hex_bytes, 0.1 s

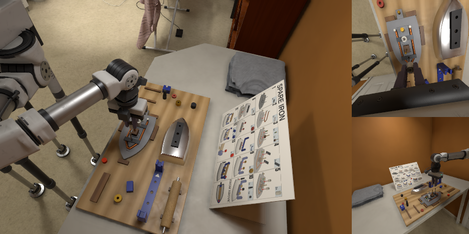R -109 606 412, 1 100 0, 97 -1 -24, 17. Base. Camera 752, 6 80 60, 100 -7 0

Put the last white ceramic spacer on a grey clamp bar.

7FA7FC80C800800800EBE800800800
